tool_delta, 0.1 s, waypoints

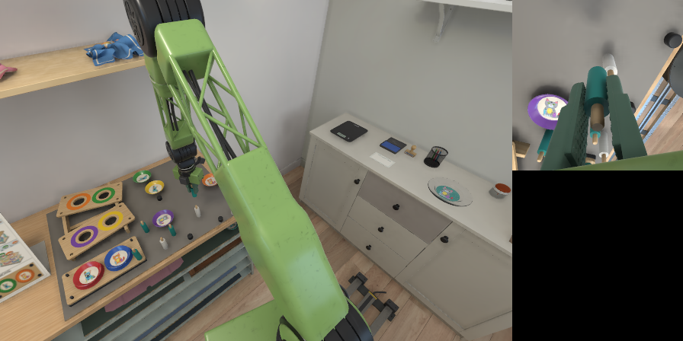R -273 778 670, 0 100 0, 95 0 -31, 19. Base. Camera 921, 0 69 72, 100 0 0

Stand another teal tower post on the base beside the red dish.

R500500500500500499490 B500500500
